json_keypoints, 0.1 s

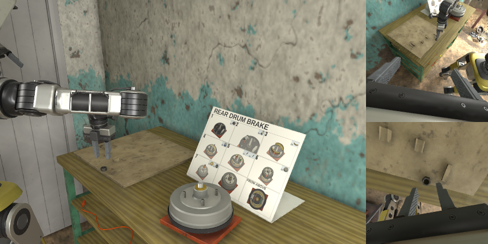R 285 -310 78, 0 -1 -100, -14 -99 1, 40. L 411 123 389, -7 -77 -64, -98 16 -9, 110. Base. Camera -825 -841 631, 93 17 -34, 18 -98 -2
{"right": {"points": [284.6, -308.9, 197.8, 289.3, -280.4, 77.6, 280.7, -339.4, 78.1]}, "left": {"points": [419.3, 215.1, 465.4, 347.3, 133.4, 383.1, 475.1, 112.7, 394.5]}, "base": [0.0, 0.0, 0.000]}

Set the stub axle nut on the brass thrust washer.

{"right": {"points": [284.0, -308.6, 195.8, 288.0, -278.8, 75.9, 279.7, -337.9, 75.7]}, "left": {"points": [419.2, 215.1, 465.4, 347.2, 133.4, 383.1, 475.0, 112.7, 394.5]}}
